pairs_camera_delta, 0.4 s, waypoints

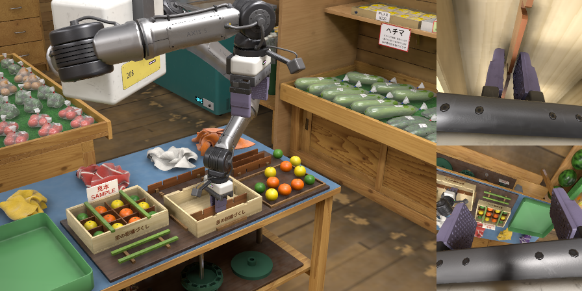R 66 -90 1129, 0 90 43, -40 40 -82, 94. L 0 200 1821, 0 90 43, -59 -35 73, 15. Base. Camera 1019, 0 -90 -44

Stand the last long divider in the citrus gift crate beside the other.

R: position x=+0 y=+0 z=+0 | L: position x=+0 y=-16 z=-8 rotation rx=+0.2 ry=-0.7 rz=-0.2 grip=+1 | base forward=+0 left=+0 turn_left=+0.0
